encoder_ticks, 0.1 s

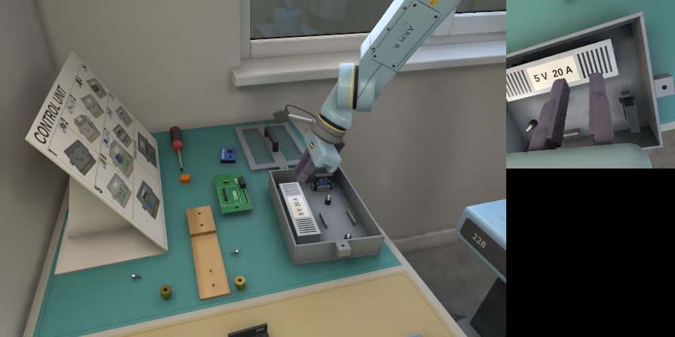R joints 16 32 -21 124 83 24 68, 493 -236 90, 44 -8 -90, -18 -98 0, 21. Torso joints 516. Base. Camera 738 308 495, -21 -80 -57, -97 25 1
2230,2414,1811,3456,2998,2316,2823,21,516,0,0,2048

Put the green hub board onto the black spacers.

2232,2465,1789,3365,2836,2362,2947,21,516,0,0,2048
